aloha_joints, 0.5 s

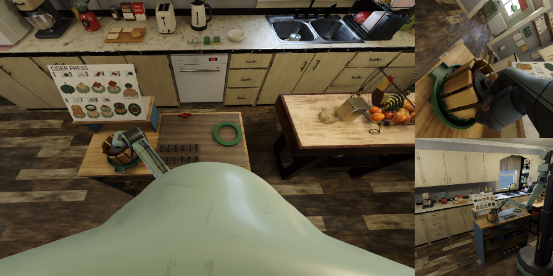R joints -44 13 96 12 -67 -47, 488 447 967, 34 0 -94, 11 99 4, 3, tips 19 40 149, 21 70 151, 8 54 76, -14 52 68. Torso joints 780. Base. Camera 97 2 1743, 50 1 -87, 3 -100 0
[-0.767, 0.230, 1.677, 0.214, -1.177, -0.815, 0.03, 0.019, 0.040, 0.149, 0.021, 0.070, 0.151, 0.008, 0.054, 0.076, -0.014, 0.052, 0.068, 0.780, 0.000, 0.000, 0.000]

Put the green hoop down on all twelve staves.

[-0.678, 0.221, 1.812, 0.258, -1.332, -0.830, 0.08, 0.020, 0.035, 0.149, 0.021, 0.076, 0.150, 0.008, 0.053, 0.085, -0.014, 0.049, 0.079, 0.780, 0.000, 0.000, 0.000]
